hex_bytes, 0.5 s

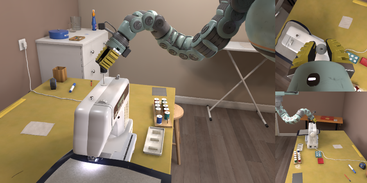R -123 253 819, -60 75 -27, -42 -1 91, 25. Camera 639, 1 41 91, 100 -3 0

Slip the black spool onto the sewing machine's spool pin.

7A17FB879800800800C7B
